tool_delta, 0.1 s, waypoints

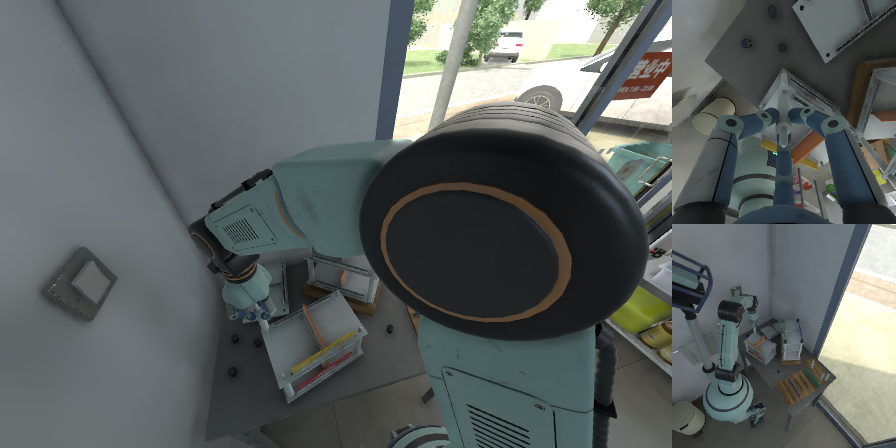R -179 495 265, 0 100 0, 83 0 55, 12, tips 0 -15 147, 12 7 147, -12 7 146. Base. Camera 747, 0 65 76, 100 0 0

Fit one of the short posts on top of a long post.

R499500505500500500488t500516491i478488485m520489487 B500500500
